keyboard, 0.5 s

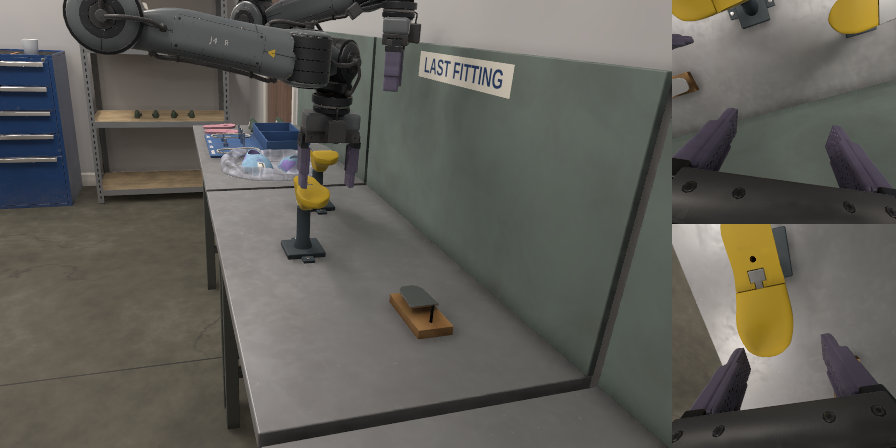R -5 268 914, -3 100 2, 96 2 28, 76. L 121 110 1101, 0 100 0, 17 0 98, 94. Base. Camera 1243, 2 36 93, 100 -5 0

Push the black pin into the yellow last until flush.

R> d87 f32 s96 l1 x48
